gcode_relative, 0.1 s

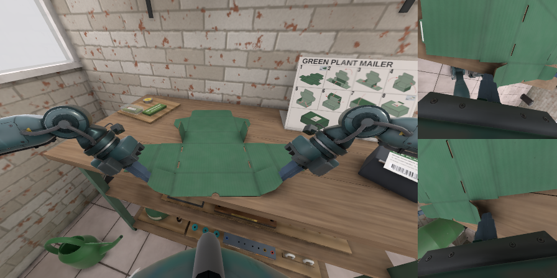R 356 -200 28, -1 51 -86, 0 -86 -51, 0. L 358 172 28, 1 -49 -87, -1 -87 49, 0. Base. Head 0 38. Camera 115 0 351, 79 0 -62, 0 -100 0

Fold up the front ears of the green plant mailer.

T1 G91 G1 X-0.2 Y6.9 Z6.1 A2.4 B0.0 C0.0 S0.0
T2 G91 G1 X-0.2 Y-6.8 Z6.4 A-2.4 B0.0 C0.0 S0.0
